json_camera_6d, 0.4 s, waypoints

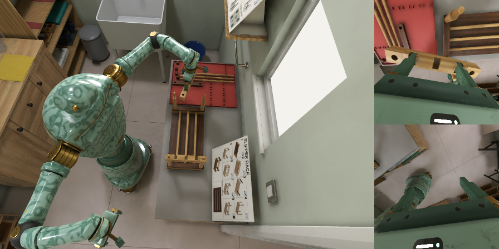R -311 428 879, -4 42 90, -35 84 -41, 110. L 14 -248 1259, -3 43 90, -35 84 -41, 94. Base. Camera 1297, 3 -43 -90
{"right": {"position": [-0.311, 0.428, 0.879], "rotation": [0.938, 0.327, -0.116, -0.345, 0.844, -0.410], "gripper": 0.110}, "left": {"position": [0.014, -0.248, 1.259], "rotation": [0.938, 0.324, -0.125, -0.346, 0.842, -0.414], "gripper": 0.094}, "base": [0.000, 0.000, 0.000]}

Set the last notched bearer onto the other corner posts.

{"right": {"position": [-0.311, 0.428, 0.879], "rotation": [0.938, 0.327, -0.117, -0.345, 0.844, -0.411], "gripper": 0.110}, "left": {"position": [0.015, -0.241, 1.222], "rotation": [0.695, 0.658, -0.290, -0.719, 0.620, -0.314], "gripper": 0.084}, "base": [0.000, 0.000, 0.000]}
